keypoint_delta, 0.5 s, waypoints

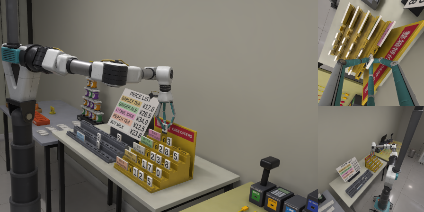R 66 521 1661, 7 99 7, 77 -10 63, 3, tips 0 -14 199, 4 3 199, -4 2 199. Base. Camera 774, 1 24 97, 100 -6 0

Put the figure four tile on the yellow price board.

R564545462495501494503500499t500510497i487492494m512492494 B500500500
